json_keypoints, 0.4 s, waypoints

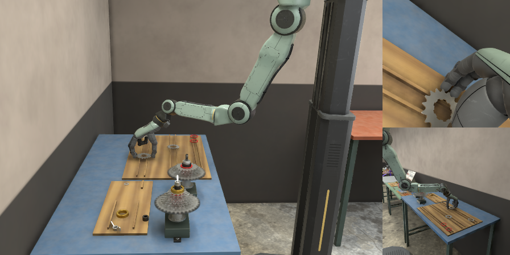R 671 -128 34, 1 2 -100, 99 10 1, 66, tips 19 13 149, 31 98 150, 8 98 150, -13 49 71. Base. Camera 298 1452 678, 9 -95 -30, -99 -10 2
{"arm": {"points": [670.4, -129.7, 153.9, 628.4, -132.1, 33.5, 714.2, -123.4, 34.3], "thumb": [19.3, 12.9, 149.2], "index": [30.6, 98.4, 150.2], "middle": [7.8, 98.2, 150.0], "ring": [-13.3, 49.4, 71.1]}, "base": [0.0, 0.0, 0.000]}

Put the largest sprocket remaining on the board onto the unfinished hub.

{"arm": {"points": [670.0, -130.0, 160.6, 635.5, -131.4, 40.3, 706.3, -124.1, 40.9], "thumb": [19.3, 16.9, 148.2], "index": [30.5, 96.9, 150.2], "middle": [7.8, 95.5, 149.9], "ring": [-13.3, 49.6, 71.9]}}
